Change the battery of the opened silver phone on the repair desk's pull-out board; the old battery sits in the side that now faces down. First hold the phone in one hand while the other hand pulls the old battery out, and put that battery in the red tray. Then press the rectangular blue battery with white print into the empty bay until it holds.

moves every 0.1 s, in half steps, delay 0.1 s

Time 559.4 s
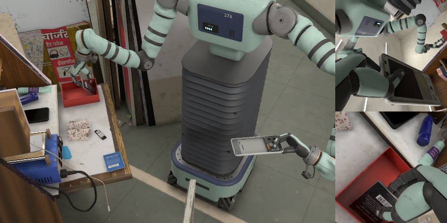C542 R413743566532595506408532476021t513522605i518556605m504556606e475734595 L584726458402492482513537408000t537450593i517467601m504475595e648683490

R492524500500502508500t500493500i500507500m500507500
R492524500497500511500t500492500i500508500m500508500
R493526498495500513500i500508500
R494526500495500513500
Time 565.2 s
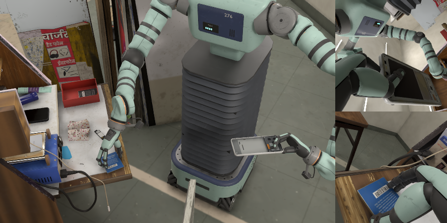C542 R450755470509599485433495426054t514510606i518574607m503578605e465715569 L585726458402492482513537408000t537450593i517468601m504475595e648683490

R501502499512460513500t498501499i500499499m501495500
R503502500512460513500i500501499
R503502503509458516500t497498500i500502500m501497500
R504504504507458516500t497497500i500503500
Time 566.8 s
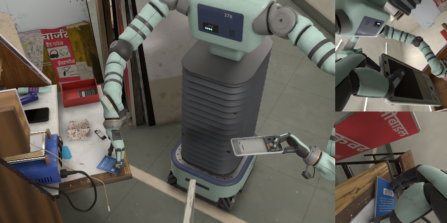C542 R450755470468592477550495413058t513506605i516578605m503574605e453706572 L584726458402492482513537408000t537450593i517468601m504475595e648683490

R501500507493464513500t500495500m500505500
R501496507494472511500t500494500i502503500m500505500
R501488504t500493500i501505500m500506500
R501478501501504499500t500493499i501506499m500506499
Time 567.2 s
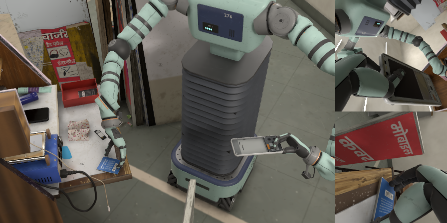C542 R450755470468587464569496428069t513499605i517580606m503580606e452706573 L584726458402492482513537408000t537450593i517468601m504475595e648683490

R501470501506518492500t500495499i501505499m500506500
R501472501507528487500t500495499i500505499m500506500
R500478500506536486500t500496499i500504499
R499484499506540483500
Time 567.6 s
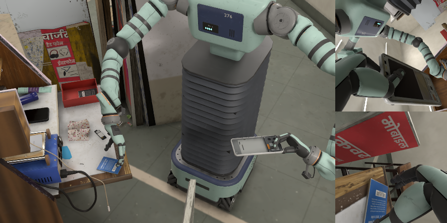C542 R450750470468591473557495418081t513492604i518588605m503588606e451704573 L584726458402492482513537408000t537450593i517468601m504475595e648683490

R499490499506542480500
R500494500505544479500
R499496501505546479500
R497496500505546479500
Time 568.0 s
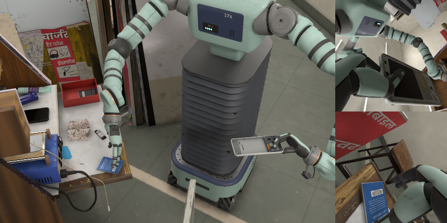C542 R450749470476596486526493404081t513490603i518588604m503589605e452704571 L584726458402492482513537408000t537450593i517468601m504475595e648683490

R497494500503546480500
R499494501502546479500
R499496501499544479500
R497496503498544480500
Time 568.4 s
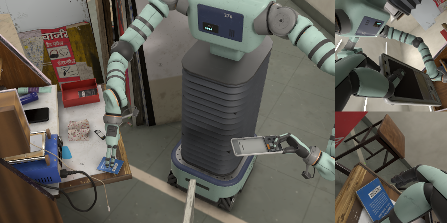C542 R450749470489599495490494401081t513490603i518588604m503589605e455705569 L584726458402492482513537408000t537450593i517468601m504475595e648683490

R497496503493546481500
R497498503492546483500
R498498504489544483500
R498498504488544484500
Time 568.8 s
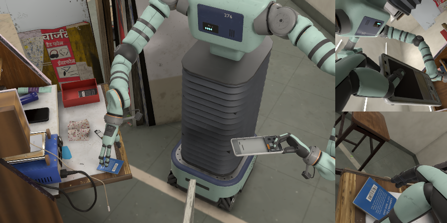C542 R450749470501600492456494410081t513490603i518588604m503589605e458708569 L584726458402492482513537408000t537450593i517468601m504475595e648683490

R497498506486546485500e516518502
R500498506483546485500
R500498506483544485500
R500500506483544485500
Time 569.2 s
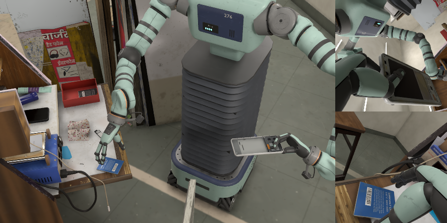C542 R450749470508598480428492432081t513490603i518588604m503589605e462713570 L584726458402492482513537408000t537450593i517468601m504475595e648683490

R498500504483546485500
R500500506483546485500
R500498506488534490500
R498498504495516494500
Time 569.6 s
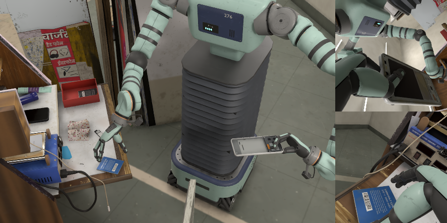C542 R450749470510593465408494460081t513490603i518588604m503589605e469718570 L584726458402492482513537408000t537450593i517468601m504475595e648683490

R500498503499504499500
hold
hold
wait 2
R500494503
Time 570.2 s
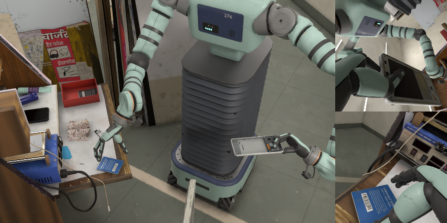C542 R450749470509593463407495464081t513490603i518588604m503589605e470719570 L584726458402492482513537408000t537450593i517468601m504475595e648683490

hold
hold
hold
R499498499492516500500
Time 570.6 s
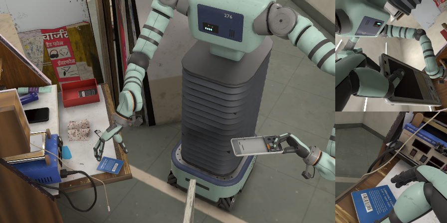C542 R450749470509593463407495464081t513490603i518588604m503589605e470719570 L584726458402492482513537408000t537450593i517468601m504475595e648683490

R497500497484532501500
R497502497482538501500e520500486
R497500497482538501500e512492483
R497500497482538501500
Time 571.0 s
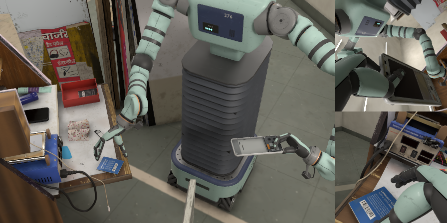C542 R449749469499588452401492487081t513490603i518588604m503589605e474720568 L585726458402492482513537408000t537450593i517468601m504475595e648683490

R497502497482536501500
R499502496483536502500
R499502496484536501500
R497508497486532500500
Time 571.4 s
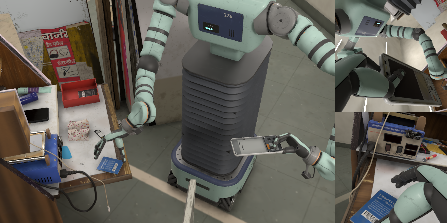C542 R448750467484581443402492516081t513490603i518588604m503589605e480719564 L584726458402492482513537408000t537450593i517468601m504475595e648683490

R499518499489522500500
R499520501493512501500
R498520504499502501500
R497510503507486499500e481498504
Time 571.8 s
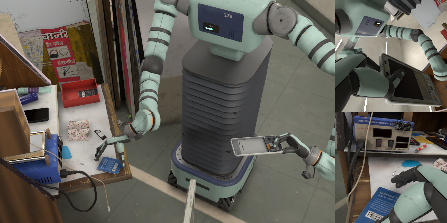C542 R448754466476577441405493530081t513490603i518588604m503589605e485717560 L584726458402492482513537408000t537450593i517468601m504475595e648683490

R497500503513474499500e468500513
R496496504514468498500
R497496503514468495500
R499496501514468498500
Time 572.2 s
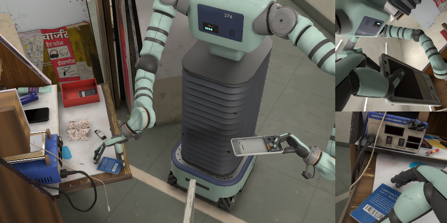C542 R447756466488582445401492511081t513490603i518588604m503590605e479718563 L584726458402492482513537408000t537450593i517468601m504475595e648683490

R497496503514468498500
R496496501516468499500
R496496501514468500500
R496496501514468500500
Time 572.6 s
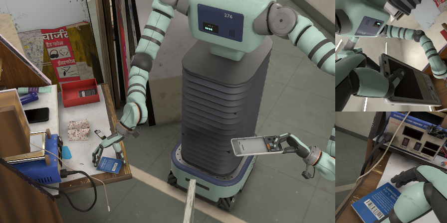C542 R447756466501589453401493486081t513490603i518588604m503590605e474718565 L584726458402492482513537408000t537450593i517468601m504475595e648683490

R499496501514468500500
R499496501514468503500
R499496501513468505500
R499496501513468505500
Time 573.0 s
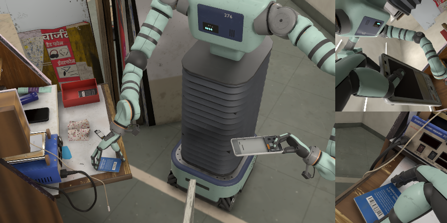C542 R447756466509593465408494461081t513490603i518588604m503590605e469715566 L584726458402492482513537408000t537450593i517468601m504475595e648683490

R499496501513468505500
R499496501514468506500
R499496501513468507500
R500496503510474505500
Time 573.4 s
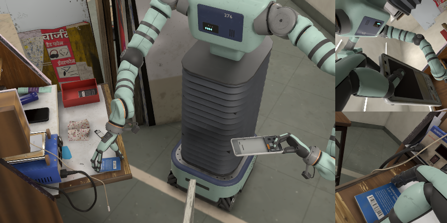C542 R447756466511597477420495440081t513490603i518588604m503590605e464712566 L584726458402492482513537408000t537450593i517468601m504475595e648683490

R501496501506484503500
R504498504499504499500
R504498507490526493500
R505496509486534491500
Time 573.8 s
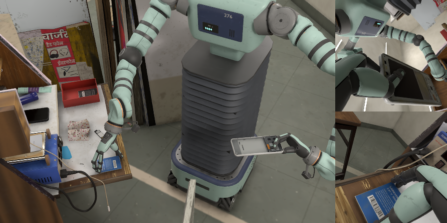C542 R447756467512597479423496436081t513490603i518588604m503590605e463710566 L584726458402492482513537408000t537450593i517468601m504475595e648683490

R508496509485534492500m500499500
R512498510489530494500
R515498510492522494500
R519498512494514497500
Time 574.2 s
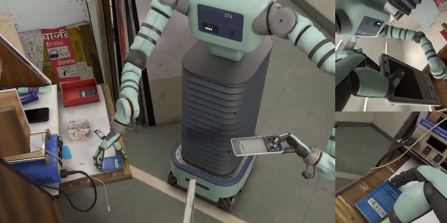C542 R450756468511594468410495457081t513490603i518588604m504590605e467716568 L584726458402492482513537408000t537450593i517468601m504475595e648683490

R525498515
R528498515
R529498514499500499500
R529496514
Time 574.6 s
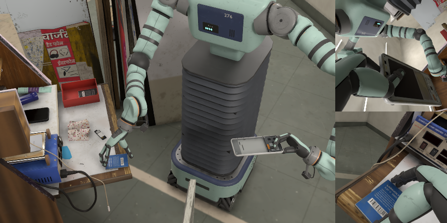C542 R455756470510593465408495461081t513490603i518588604m504590605e471719570 L584726458402492482513537408000t537450593i517468601m504475595e648683490

R524490513500500500500
R510464507
R496442501e490486490
R494456500
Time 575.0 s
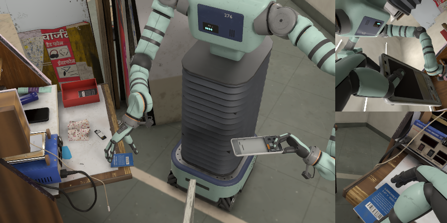C542 R459751472510593465408495461081t513490603i518588604m504589605e473722571 L584726458402492482513537408000t537450593i517468601m504475595e648683490

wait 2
R500496503
hold
Rm500495500
Ri498501500m500472495
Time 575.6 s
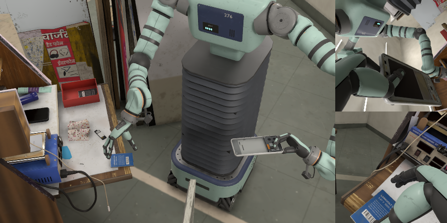C542 R458747471510593465408495461081t513490603i518588604m504589605e471720570 L584726458402492482513537408000t537450593i517468601m504475595e648683490

Ri496501499m501453477
Ri496501499m501455463
Rm503474466
Rm502491479
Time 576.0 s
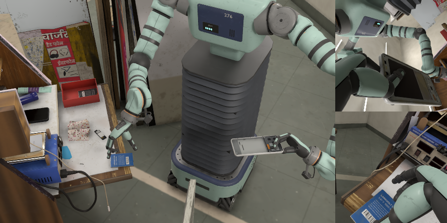C542 R458747471510593465408496461065t513490603i514589604m503545586e471720570 L584726458402492482513537408000t537450593i517468601m504475595e648683490

Ri499500500m500498493
Rm500499495
hold
R500496503501498501500t500502501i500491502m500500497
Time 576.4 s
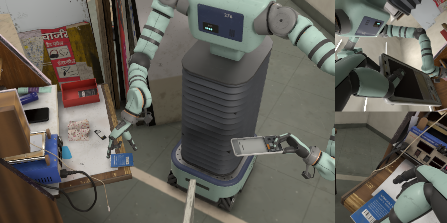C542 R458747471510593465408495461061t513490603i513589603m505537565e471720570 L584726458402492482513537408000t537450593i517468601m504475595e648683490

R506494503511488509500t500508501i500486502
R514492503521478516500t500512501i500484501
R521490502528470523500t500512501i500488500
R525492504533464526500i500489500
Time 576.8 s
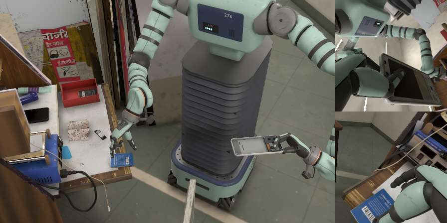C542 R460747472507596474412493452049t513495604i513577605m505537563e471719569 L584726458402492482513537408000t537450593i517468601m504475595e648683490

R525492504535460528500t500506499i500495500
R525492504535460528500t500503498i500495500
R524492505536460527500t500506499i500497500
R524494505537460525500t500502500i500499500e499472470
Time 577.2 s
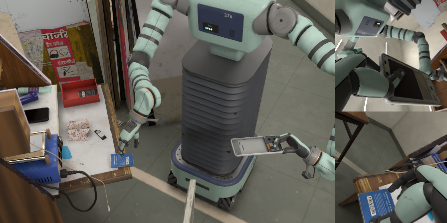C542 R465746473489599499432492427034t513505605i513567605m505537563e471715564 L584726458402492482513537408000t537450593i517468601m504475595e648683490

R524496505536460524500t500504500i500493499m500500499
R521498505535460525500t500501500i500499500m500500499
R520498503535460525500t500504500m501500500
R520500503536460524500t500505500m500500501
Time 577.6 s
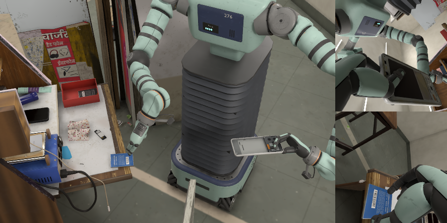C542 R469746474467592519458504409028t513509605i513562605m505537562e472710558 L584726458402492482513537408000t537450593i517468601m504475595e648683490

R518500505536460524500i500496500m500500501
R517502506536460521500t500512499i501487498m500500498
R515504505536460521500t500502500i500498500m500500499
R513508505536460524500t500499500i500505500m499500500
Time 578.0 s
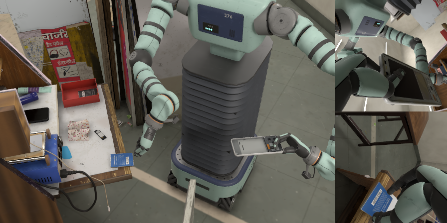C542 R472746475443577529485525404021t513515605i513560605m505537562e474706554 L584726458402492482513537408000t537450593i517468601m504475595e648683490

R510508505538460522500m500500501
R510508505536460521500
R508510506536458521500
R505512506538460522500
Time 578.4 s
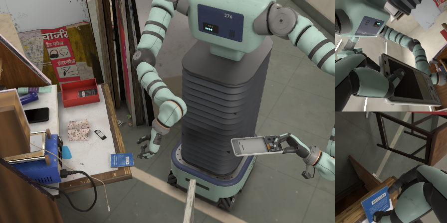C542 R474748475422557527507551414024t513514605i513564605m505537562e478703550 L584726458402492482513537408000t537450593i517468601m504475595e648683490

R504512507539460521500
R504514507539460521500
R500514506539462521500
R500514506539462521500
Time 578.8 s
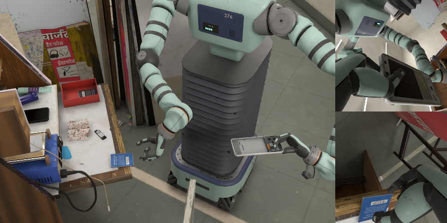C542 R475751475408536514520575437024t513514605i513565605m505537562e482702548 L584726458402492482513537408000t537450593i517468601m504475595e648683490

R500516506540462520500
R497516506540462520500
R496516507540462520500
R496516507539462518500
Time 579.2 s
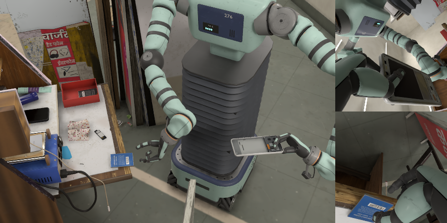C542 R474755475402519495520593470024t513514605i513565605m505537562e486702546 L584726458402492482513537408000t537450593i517468601m504475595e648683490

R496514507535468517500
R496510504529474514500
R496504504518484508500
R498498504
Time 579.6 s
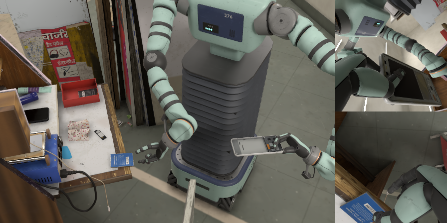C542 R474758475404511474511599500024t513514605i513565605m505537562e489703546 L584726458402492482513537408000t537450593i517468601m504475595e648683490

hold
hold
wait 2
R500496506e502492496
hold
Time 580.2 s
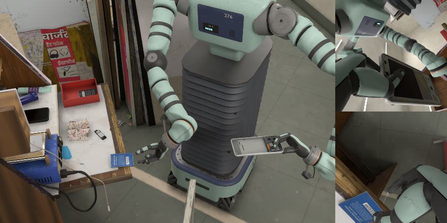C542 R473758475405510472510599503024t513514605i513565605m505537562e489703546 L584726458402492482513537408000t537450593i517468601m504475595e648683490

hold
R498496504
hold
R497496503
R487496501
